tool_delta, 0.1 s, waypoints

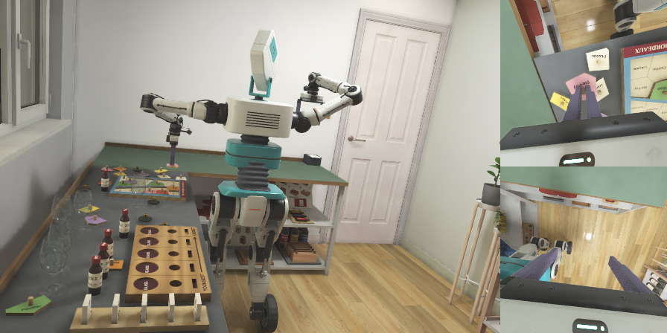R 371 192 2253, 0 100 0, 97 0 22, 128. L -399 526 2189, -1 100 1, 16 1 -99, 11. Base. Camera 614, 3 22 98, 99 -13 0

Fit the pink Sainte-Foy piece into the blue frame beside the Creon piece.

R500500500 L486553494500500506489 B500500500
